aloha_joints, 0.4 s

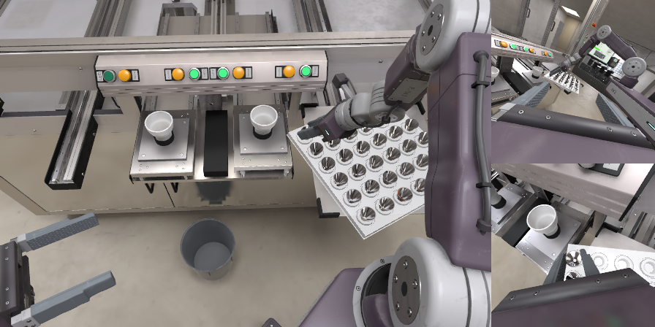R joints 57 62 99 93 29 35, 417 -509 963, 57 0 -82, 0 -100 0, 34. L joints 12 69 70 62 102 50, 440 37 1164, -30 -94 -14, -93 26 25, 110. Torso joints 836. Camera 177 -8 1632, 37 -39 -84, -73 -68 0
[0.210, 1.211, 1.230, 1.076, 1.784, 0.867, 1.00, 0.999, 1.087, 1.723, 1.621, 0.501, 0.612, 0.31, 0.836]

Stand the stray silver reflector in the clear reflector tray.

[0.210, 1.211, 1.232, 1.075, 1.784, 0.866, 1.00, 0.993, 1.108, 1.690, 1.618, 0.505, 0.621, 0.29, 0.836]
